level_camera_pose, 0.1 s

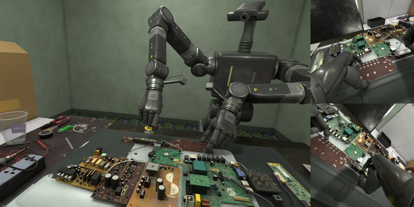R 7 240 547, -2 100 6, -12 6 -99, 2, tips 17 34 106, 18 57 108, 7 45 64, -11 42 56, -22 41 52. L 182 270 503, -47 88 5, 16 3 99, 38, tips 17 -9 124, 16 -81 125, 6 -44 71, -10 -41 63, -21 -39 57. Camera 324, 1 25 97, 100 -4 0
R502560387498600506488506401002t500500500i500500500m500500500r500500500l500500500 L545567376453588505516503599038t500500500i500500500m500500500r500500500l500500500

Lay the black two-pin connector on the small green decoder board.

R505561381498600506499506400000t500502499i501496497l501500501 L546569376453588506516502599035t499497500i500501500
